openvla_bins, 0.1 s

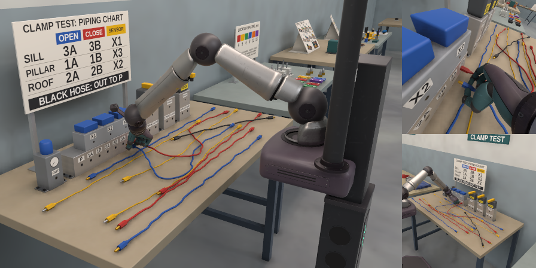R -269 58 1605, -37 80 47, 41 -31 86, 3, tips 20 33 106, 18 58 108, 6 45 63, -10 43 56, -22 42 50. Base. Camera 671, 2 -93 -37

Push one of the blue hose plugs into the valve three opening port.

126 127 130 127 126 129 0 128 128 128 128 128 128 128 128 128 128 128 128 128 128 128 128 128 128
